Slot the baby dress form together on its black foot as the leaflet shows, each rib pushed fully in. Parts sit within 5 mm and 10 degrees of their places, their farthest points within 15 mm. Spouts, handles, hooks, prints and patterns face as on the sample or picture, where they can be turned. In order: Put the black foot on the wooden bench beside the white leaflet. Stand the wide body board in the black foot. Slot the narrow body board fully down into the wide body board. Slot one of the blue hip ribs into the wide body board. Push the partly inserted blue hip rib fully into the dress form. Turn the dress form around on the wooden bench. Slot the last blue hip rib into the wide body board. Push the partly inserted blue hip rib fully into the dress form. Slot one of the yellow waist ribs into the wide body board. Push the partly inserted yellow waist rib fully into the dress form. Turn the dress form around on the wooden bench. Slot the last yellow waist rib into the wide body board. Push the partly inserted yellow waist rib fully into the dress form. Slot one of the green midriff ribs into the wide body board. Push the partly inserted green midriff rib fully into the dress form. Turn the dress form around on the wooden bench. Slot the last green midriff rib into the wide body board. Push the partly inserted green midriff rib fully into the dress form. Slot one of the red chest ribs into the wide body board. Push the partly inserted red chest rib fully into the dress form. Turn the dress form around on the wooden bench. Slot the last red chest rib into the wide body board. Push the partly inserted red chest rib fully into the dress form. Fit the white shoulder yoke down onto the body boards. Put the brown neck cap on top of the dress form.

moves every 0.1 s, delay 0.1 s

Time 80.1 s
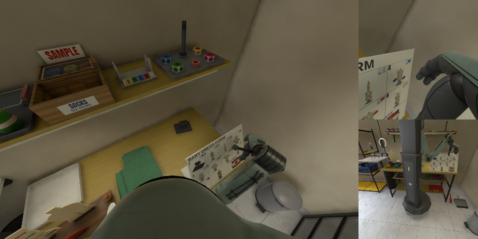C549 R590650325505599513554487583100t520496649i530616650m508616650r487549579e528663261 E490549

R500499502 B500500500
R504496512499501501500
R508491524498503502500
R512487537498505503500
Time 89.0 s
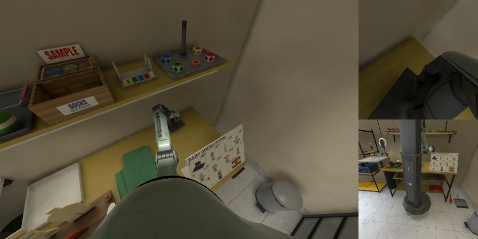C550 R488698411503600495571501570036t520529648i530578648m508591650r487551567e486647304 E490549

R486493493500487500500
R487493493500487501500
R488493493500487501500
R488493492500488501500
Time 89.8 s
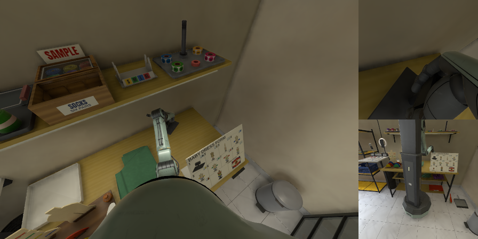C550 R477697405502600496538503592036t520529647i530578648m508591650r487551567e487654294 E490549

R488493492501487501500m500476492
R488493491501487501500
R488494491501487502500
R488493491501487502500m500478493
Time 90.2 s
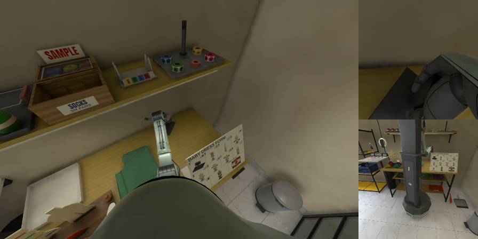C550 R471697402501600497519502598036t520529648i530578648m508591649r487551567e488656290 E490549

R489493491501488501500
R490493492501490501500
R492493494501492501500i500500501m500476493
R496494496501495501500
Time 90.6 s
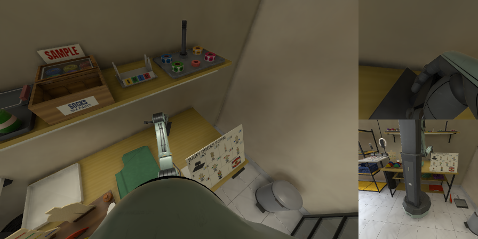C550 R466696399500600498502502600036t519529647i530578648m507591649r487551567e489658287 E490549

R500495498501498500500
hold
hold
hold
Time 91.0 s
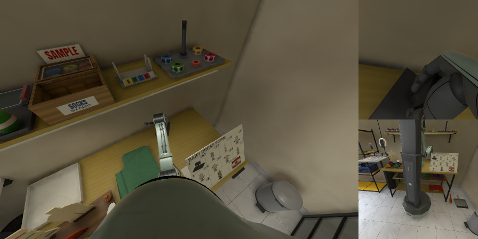C550 R466696398500600499499501600036t519529647i530579649m507591649r487551567e489658287 E490549

hold
R500493499
R500493498
hold
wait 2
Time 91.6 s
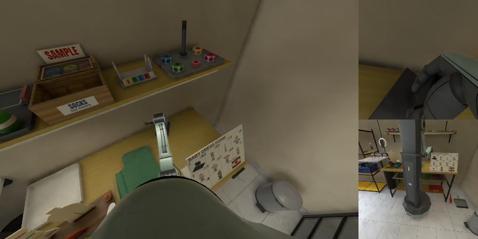C550 R466696398499600499499501600036t519529647i530579649m508591649r487551567e489658286 E490549

hold
B495500500
B486500500
B477500500
B468500501
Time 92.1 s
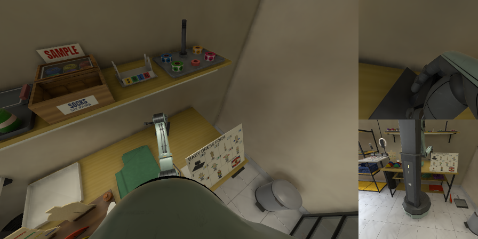C550 R466697397500600498499502600036t519529647i530579649m508591649r487551567e490658284 E490549

B460500501
B453500501
B448500500
B443500500
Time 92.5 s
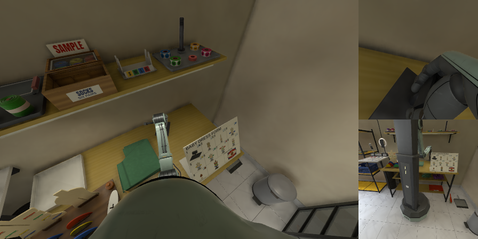C550 R466696398500600498499502600036t519529647i530579649m507591649r487551567e490658283 E490549

B441500500
B440500500
B441500500
B443500500
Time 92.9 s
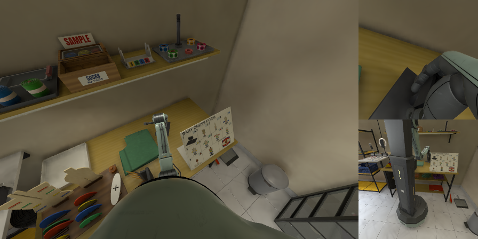C550 R466696398499600499499501600036t519529647i530579649m507591649r487551567e490658283 E490549

B447500500
B452500500
B459500500
B467500500
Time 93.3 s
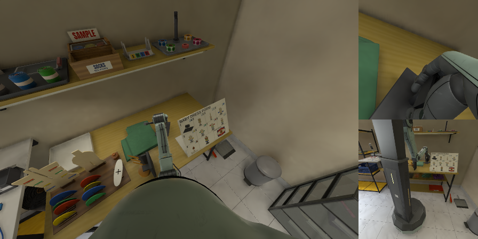C550 R466696398499600499499501600036t519529647i530579649m507591649r487551567e490658285 E490549

B475500500
B484500500
hold
hold
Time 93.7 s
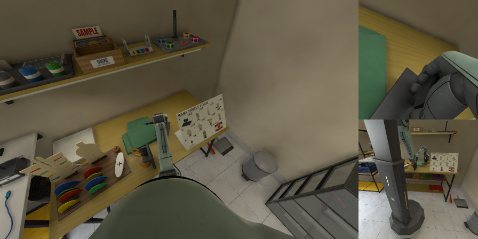C550 R466696398499600499499501600036t519529648i530579649m507591649r487551567e489658287 E490549

hold
hold
hold
hold
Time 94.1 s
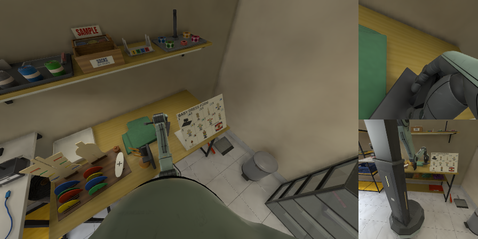C550 R466696398500600499499501600036t519529648i530579649m507591649r487551567e489658286 E490549

R502494492500497500500
R505496485500493500500
R508496478500490500500
R508494474500489501500
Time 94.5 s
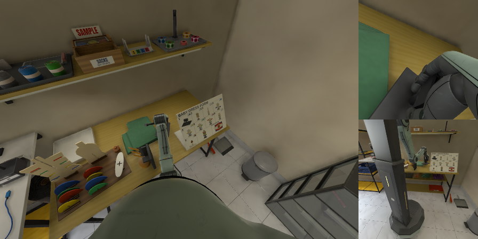C550 R467696394499600498492502600036t519529647i530579649m508591649r487551567e492660281 E490549

R508494472500488501500
R509495472500488500500
R509496471500488500500
R508496471500487501500
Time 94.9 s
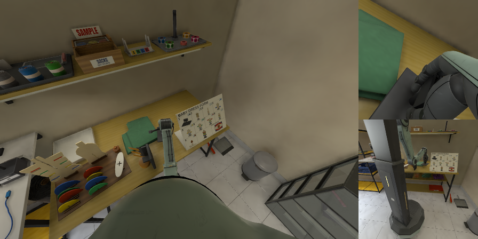C550 R471696382499600498474502597036t519529647i530579649m508591649r487551567e495664272 E490549

R508495471500487501500t501526492
R509495471500488500500
R509497470500488499500
R508500470501488499500
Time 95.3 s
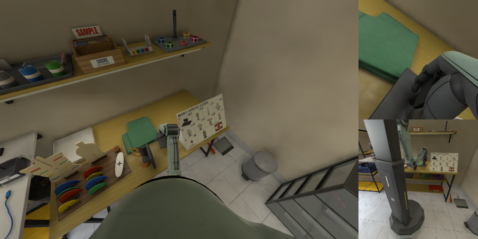C550 R474696370499600498456501590036t520529647i530579649m507591649r487551567e498666263 E490549

R507507474501489500500
R506515479500491500500
R504518488
R501515496500499500500
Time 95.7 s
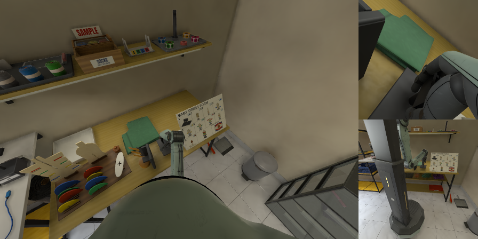C550 R477703360500600498443501582036t520529647i530579649m508591649r487551567e499668255 E490549

R500506500
R500499499
hold
hold
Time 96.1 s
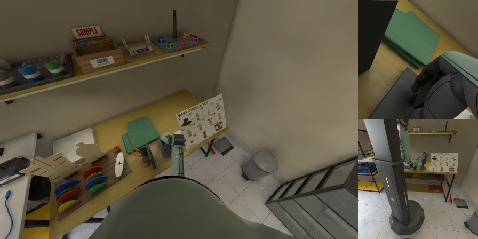C550 R477707359500600498443502582036t520529647i530579649m507591649r487551567e499668254 E490549

R500497499
R501501498
R501503498
R500503499
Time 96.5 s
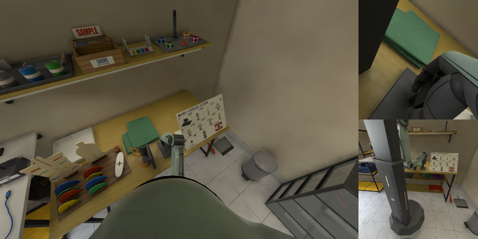C550 R478709359500600498443502582036t520529647i530579649m508591649r487551567e499668253 E490549

R500502500t499527492m500474491
R500503499
hold
hold
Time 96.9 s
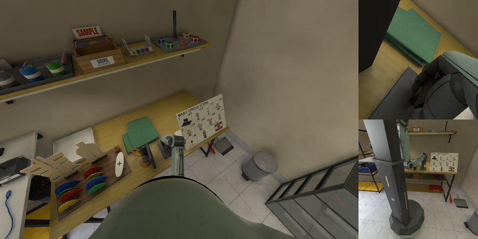C550 R477711359500600498443501582030t519532647i530579649m508586647r487551567e499668253 E490549

R501497499501500500500t500523493i500499499m499481494
Rt500522494i499494498m499482495
hold
R500495500
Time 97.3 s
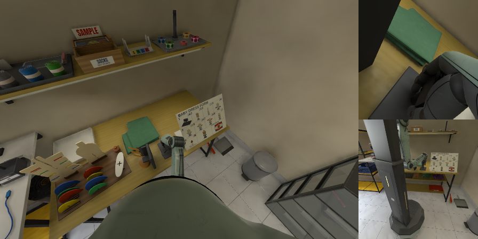C550 R477712359500600499443501582028t519533647i529575647m508585647r487551567e499668253 E490549

Ri500500499
hold
hold
R500500499t500519495m500484495
Rt500508498m500493498
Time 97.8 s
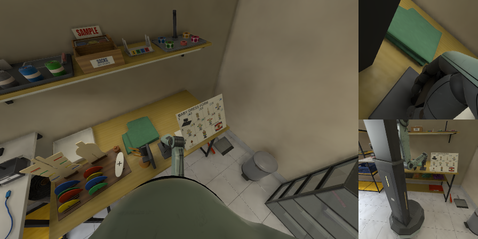C550 R477712359500600499443501582028t519533647i529574646m508585647r487551567e499668253 E490549

Rt500499500m500500501
Rm500501500
Rt500499500i500501500
Ri500502500m500500499
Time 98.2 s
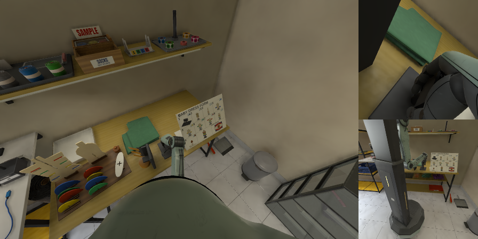C550 R477712359500600499443501582032t519530647i529575646m508588648r487551567e499668253 E490549

Rt500498500i500503501m500501500
Rt500492501i500509502m500506501r500499502
Rt500485501i501516502m500512501r500498506
Rt500484501i501519502m500516501
R500500500t500486501i501518502m500513501r500499507
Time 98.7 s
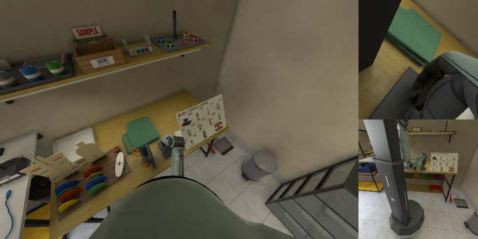C550 R477711359500600499443501582059t519517648i530591649m508600649r487549572e499668253 E490549

Rt500488501i501515501m500511501r500499507
Rt500489500i500513500m500509500r500499506
Rt500489500i500512500m500510500
Rt500491500i500510500m500508500
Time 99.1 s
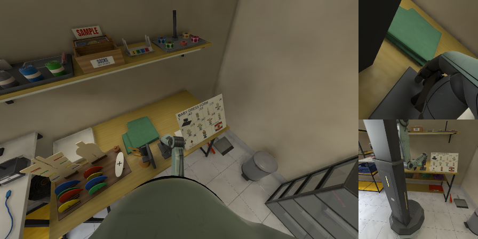C550 R477711359500600499443501582089t519503649i531609650m508613650r487548579e499668253 E490549

Rt500494500
Ri500503500m500501500
Rm500498500
R500499500
R500491499
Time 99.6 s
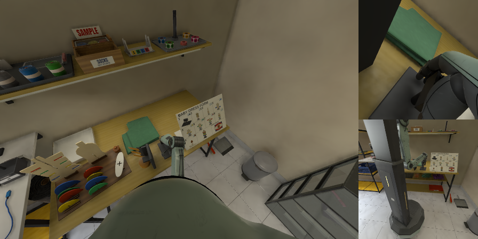C550 R477711359500600499443501582100t519497648i531616650m508616650r487548579e499668253 E490549

R500479498
R500466499
R499457500
R493451501
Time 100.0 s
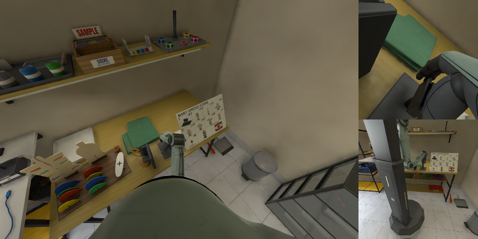C550 R477698359500600500443500582100t519497648i531616650m508616650r487548579e499668255 E490549

R486448502
R478449502
R472452502t500502500i500499500m500499500
R468456502t500505500i500496500m500495500
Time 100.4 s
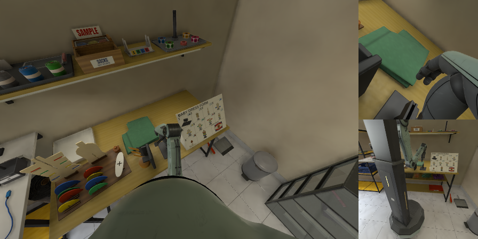C550 R468676359500600500443500582099t519497649i531616650m508616650r487548579e497666266 E490549

R469458502t500508500i500492500m500492500
R474465502t500510500i500490500m500490500
R480473501t500511500i500489500m500489500
R488484500t500512500i500489500m500489500
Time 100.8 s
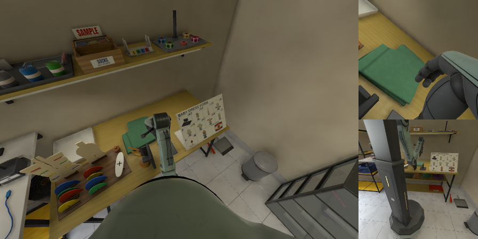C550 R457661360500600499443501582077t519508649i531605650m508605650r487548579e492662277 E490549

R496494500t500511500i500489500m500489500
Rt500510500i500490500m500490500
Rt500505500i500497500m500497500
Rt500497500
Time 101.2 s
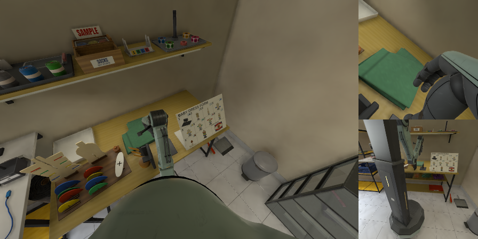C550 R456659360500600499443501582053t519520649i531593650m508593650r487548579e491662279 E490549

Rt500499500i500498500m500498500
R500501501t500501500i500499500m500499500
Rt501515498i499493499m500493498r500500498
R500501501t500502500i500498500m501499500r500500501
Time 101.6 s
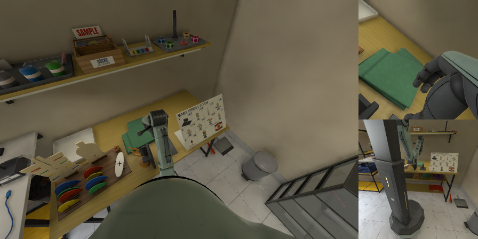C550 R456659360500600499443501582050t520522648i530591650m508591649r487548579e491662279 E490549

Rt500503500i500497500m500498500r500500501
Rt499495501i501502500m500502501
hold
Rt500498500 B500500499
B499500495
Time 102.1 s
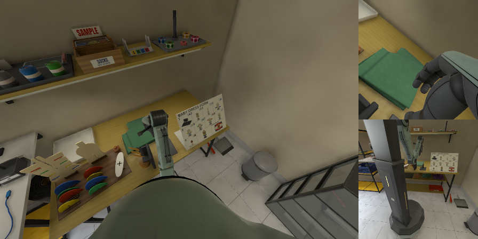C550 R456660360500600499443501582050t519522649i531591650m508591650r487548580e491662279 E490549

B497500488
B495500481
B494500474
B493500467
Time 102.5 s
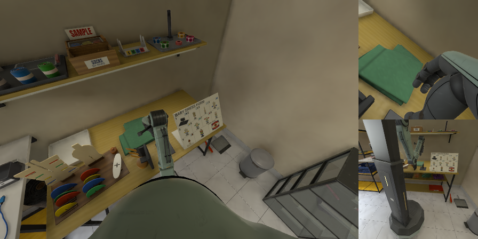C550 R456660360500600499443501582050t519522648i531591650m508591650r487548580e491662279 E490549

R501500500 B491500461
B489500456
B488501451
R501499499 B488501446
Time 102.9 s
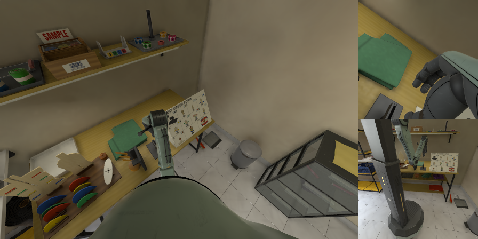C550 R456660360500600499443501582050t519522648i531591650m508591650r487548580e491662279 E490549

B487501443
B485501439
B485501436
B485501434
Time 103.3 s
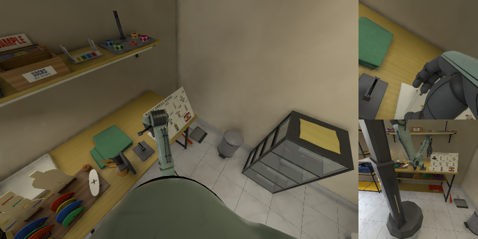C550 R456660360500600499443501582050t519522648i531591650m508591650r487548580e491662279 E490549

B484501433
B483501433
R500500500 B484501433
B485501433
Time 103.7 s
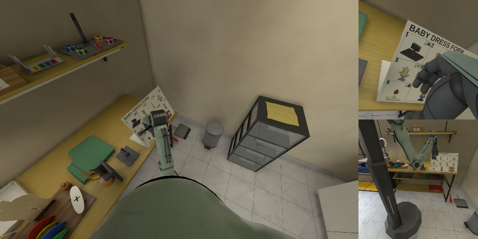C550 R456659360500600499443501582050t519522648i531591650m508591650r487548580e491662279 E490549

B485501435
B485501437
B486501440
B487501444
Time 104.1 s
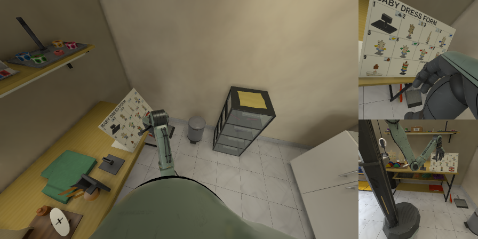C550 R456659360500600499443501582050t519522648i531591650m508591650r487548580e491662279 E490549

B488501449
R499500500 B489501454
B490501459
B491501465
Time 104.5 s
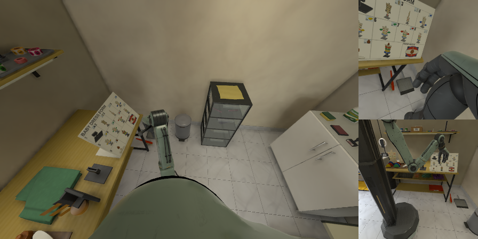C550 R456659360500600499443501582050t519522648i531591650m508591650r487548580e491662279 E490549

B493501470
B495500477
B497500484
R498501500 B498500491
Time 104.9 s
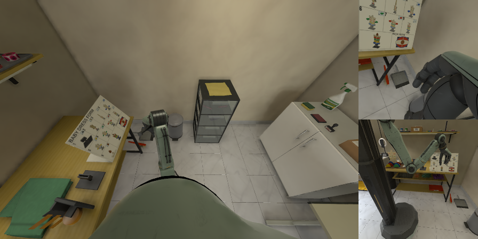C550 R456659360500600499443500582050t519522648i531591650m508591650r487548580e491662279 E490549

B498500498
B496500506
B492500516
B486500527
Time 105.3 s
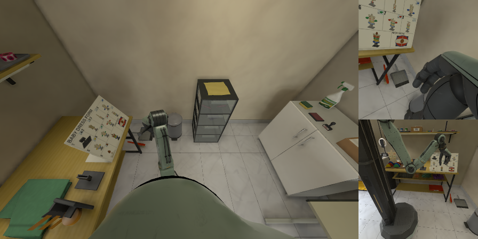C550 R456660360500600499443501582050t519522648i531591650m508591650r487548580e491662279 E490549

B481500537
R499498498 B477499545
B474499553
R499500499 B471499557
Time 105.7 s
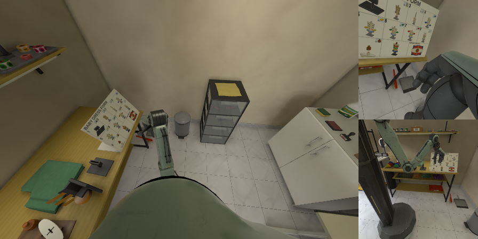C550 R456659360500600499443501582050t519522648i531591650m508591650r487548580e491662279 E490549

R500500500500499500500 B468498561
B467498565
R500499499 B466498566
B466498565
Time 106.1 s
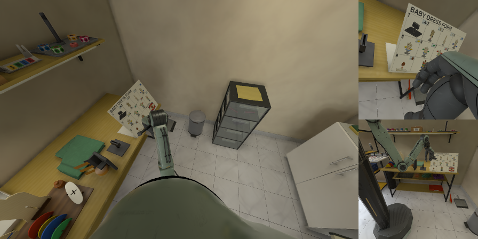C550 R456659360500600499442501582050t519522648i531591650m508591650r487548580e491662279 E490549

B467498564
B469498560
B471498555
B474498548
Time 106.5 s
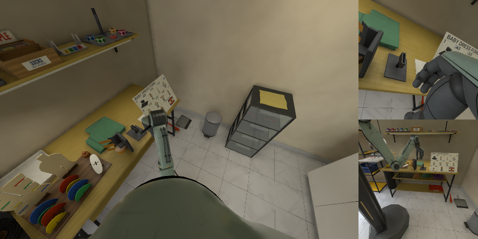C549 R455659360500600499442501582050t519522648i531591650m508591650r487548580e491662279 E490549

B478499541
R501501501 B482499532
B487499524
B492499514
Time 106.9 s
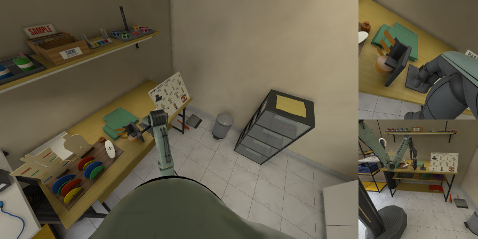C549 R456659360500600499442501582050t519522648i531591650m508591650r487548580e491662279 E490549

R501500501 B498499506
B502499506
B504499514
R500501501500501500500 B506500526
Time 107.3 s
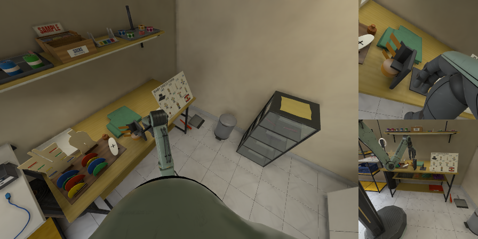C550 R456659360500600499442501582050t519522648i531591650m508591650r487548580e491662279 E490549

R499500500 B508500536
R498500499500500500500 B510500544
B511500551
B513500558
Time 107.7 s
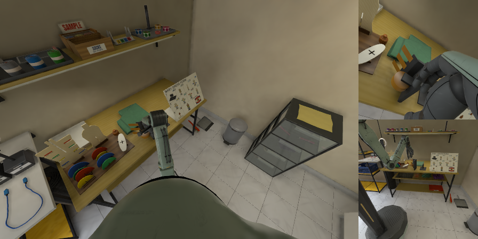C550 R456660360500600499443500582050t519522648i531591650m508591650r487548580e491662279 E490549

B514500561
R499500500 B514500564
B514500565
B515500565
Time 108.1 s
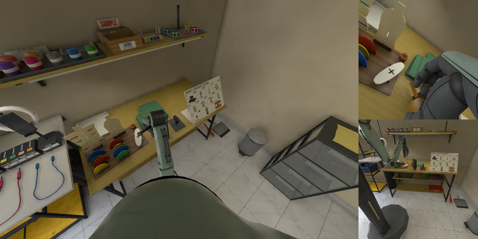C550 R455660360500600499443501582050t519522648i531591650m508591650r487548580e491662278 E490549

B514500562
B513500559
B512500552
B510500545
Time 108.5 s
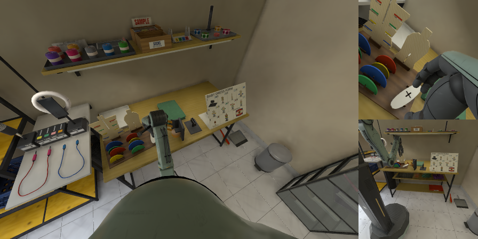C550 R455660360500600499443501582050t519522648i531591650m508591650r487548580e491662278 E490549

B508500536
R501499500 B506500525
B504500514
R502500500
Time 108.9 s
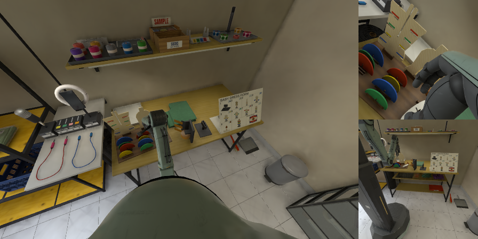C550 R456659360500600499443501582050t519522648i531591650m508591650r487548580e491662279 E490549

hold
hold
hold
hold
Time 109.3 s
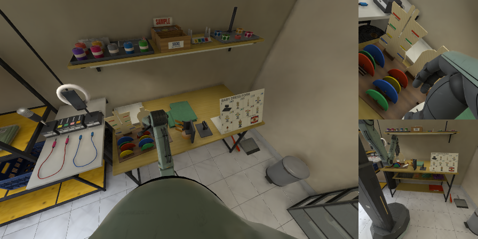C550 R456659360500600499443500582050t519522648i531591650m508591650r487548580e491662279 E490549

hold
hold
R492496506500501501500t500501500
R483491513499502503500t500504500i500497500m500496500
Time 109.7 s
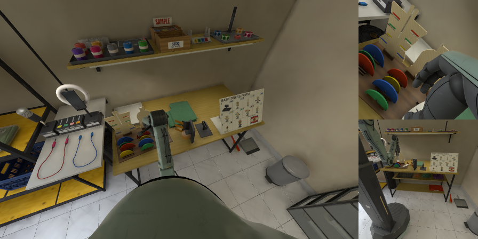C549 R454659361499600499443500582050t519522648i531591650m508591650r487548580e490661280 E490549

R474487520498502504500t500508500i500493500m500493500
R468484525498503505500t500510500i500490500m500490500
R465482527499503505500t500511500i500489500m500489500
R464482527499503506500t500501500i499500500m500499500
